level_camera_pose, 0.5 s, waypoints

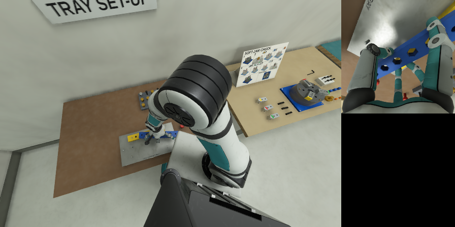R -83 797 198, 0 100 0, -4 0 100, 43, tips 0 -29 146, 91 -31 144, 16 24 146, -17 24 146, -100 -33 140. Base. Head 18 66. Camera 875, 0 91 41, 100 0 0
R479699299500600500496500600043t500500500i500500500m500500500r500500500l500500500 B500500500 E500500

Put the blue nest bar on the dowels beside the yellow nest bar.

R460704288500600500473500596028t500525486i498502501m496478490r506479490l502501501
